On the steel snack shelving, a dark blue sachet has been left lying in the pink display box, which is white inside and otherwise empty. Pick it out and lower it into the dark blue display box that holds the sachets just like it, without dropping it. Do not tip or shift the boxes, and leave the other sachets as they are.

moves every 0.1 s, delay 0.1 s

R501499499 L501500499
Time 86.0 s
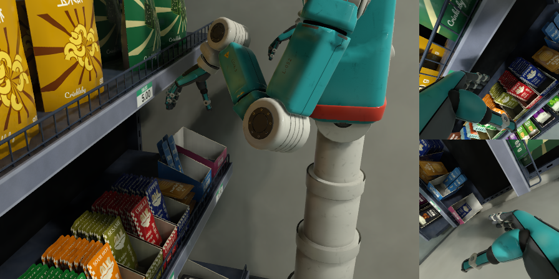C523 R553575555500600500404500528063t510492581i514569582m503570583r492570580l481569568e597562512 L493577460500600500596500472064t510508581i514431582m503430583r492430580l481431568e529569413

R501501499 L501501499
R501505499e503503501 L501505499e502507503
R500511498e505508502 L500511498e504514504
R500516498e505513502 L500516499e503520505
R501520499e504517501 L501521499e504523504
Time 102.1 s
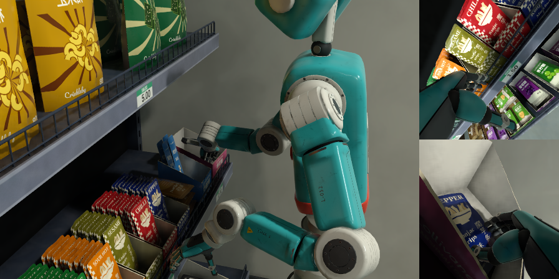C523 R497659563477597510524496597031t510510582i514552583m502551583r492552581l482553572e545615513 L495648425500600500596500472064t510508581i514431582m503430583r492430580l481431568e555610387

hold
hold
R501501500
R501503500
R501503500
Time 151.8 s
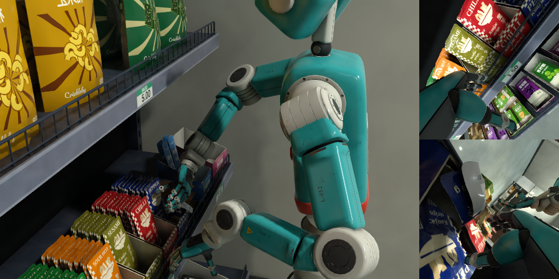C523 R476638471415540465546522414054t510498582i514563583m502563583r492563580l482564570e526586527 L495649425500600500596500472064t510508581i514431582m503430583r492430580l481431568e555610387

R496500504
hold
R501499500
hold
hold
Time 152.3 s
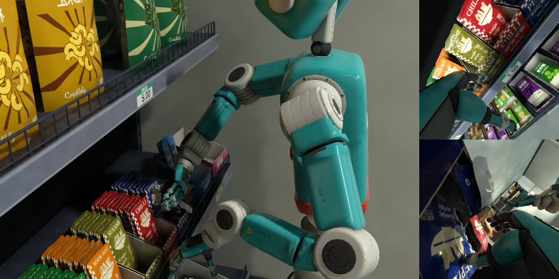C523 R473638472415540465546522414054t510499582i514563583m502563583r492563580l482564570e525585526 L495649425500600500596500472064t510508581i514431582m503430583r492430580l481431568e555610387

hold
hold
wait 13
R504499500
R508498499
R509497499
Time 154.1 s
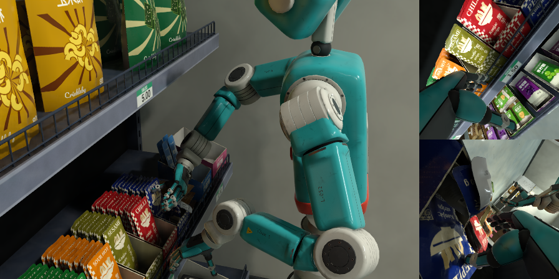C523 R474638472415540465546522414054t510499582i514563583m502563583r492563580l482564570e525585527 L495649425500600500596500472064t510508581i514431582m503430583r492430580l481431568e555610387

R509497499
R509497499
R509497499
hold
hold
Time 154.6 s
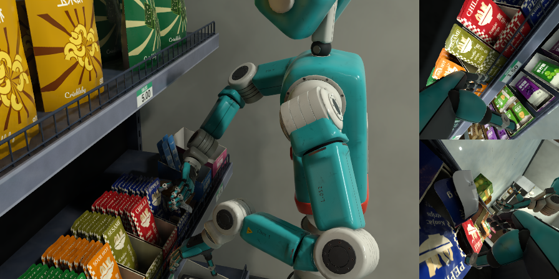C523 R478637472415540465546522414054t510499582i514563583m502563583r492563580l482564570e528585529 L495649425500600500596500472064t510508581i514431582m503430583r492430580l481431568e555610387

hold
hold
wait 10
R511495500
R522491501
R531487503
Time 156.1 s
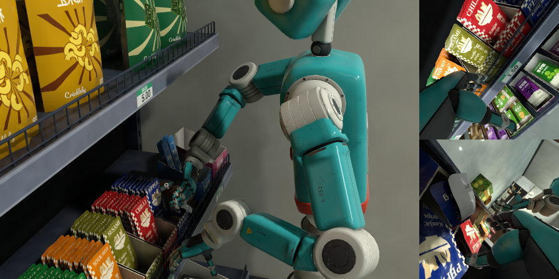C523 R480636472415540465546522414054t510499582i514563583m502563583r492563580l482564570e529585530 L495649425500600500596500472064t510508581i514431582m503430583r492430580l481431568e555610387

R536485503
R537484503
R535485502
R528489502
R520492501
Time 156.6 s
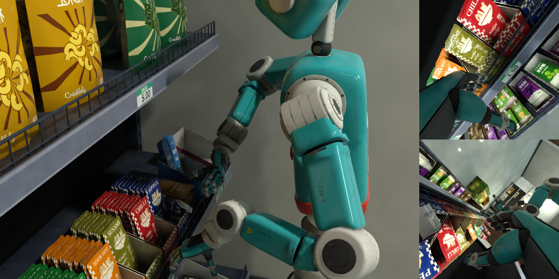C523 R497629473415540465546522414054t510499582i514563583m502563583r492563580l482564570e541584540 L495649425500600500596500472064t510508581i514431582m503430583r492430580l481431568e555610387

R511495500
R504498500
hold
hold
hold
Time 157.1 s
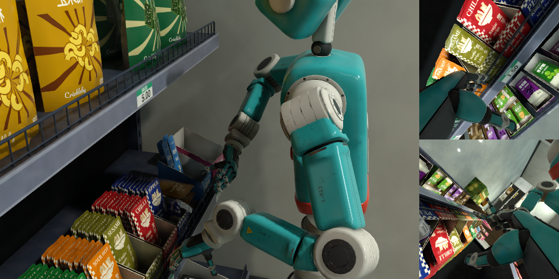C523 R502626474415540465546522414054t510499582i514563583m502563583r492563580l482564570e545583542 L495649425500600500596500472064t510508581i514431582m503430583r492430580l481431568e555610387

hold
hold
hold
hold
hold
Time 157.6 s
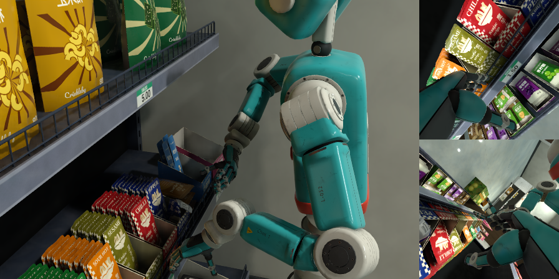C523 R502626474415540465546522414054t510499582i514563583m502563583r492563580l482564570e545583542 L495649425500600500596500472064t510508581i514431582m503430583r492430580l481431568e555610387

done
